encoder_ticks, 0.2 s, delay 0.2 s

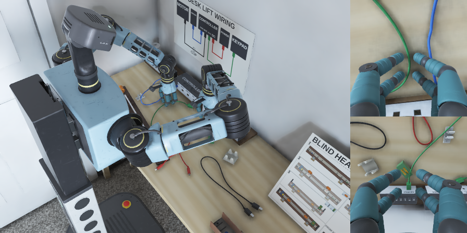R joints 106 30 -113 99 102 -74 -26, 468 -99 151, 0 0 -100, 0 100 0, 23, tips 19 -20 131, 19 20 131, -19 20 131, -19 -20 131. L joints 90 40 -117 95 -93 63 136, 474 185 15, 1 0 -100, 18 98 0, 14, tips 19 15 131, 19 -15 131, -19 -15 131, -19 15 131. Torso joints 661. Base. Camera -211 -781 1142, 42 55 -72, 80 -60 0
3259,2393,765,3174,3211,1207,1752,23,19,-20,131,19,20,131,-19,20,131,-19,-20,131,3069,2503,718,3129,985,2764,3593,14,19,15,131,19,-15,131,-19,-15,131,-19,15,131,661,0,0,2048

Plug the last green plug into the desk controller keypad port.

3259,2392,766,3170,3212,1206,1750,23,19,-19,131,19,20,132,-19,20,131,-19,-21,131,3063,2500,717,3124,985,2758,3591,0,19,9,131,19,-8,131,-19,-6,131,-19,7,131,660,0,0,2048
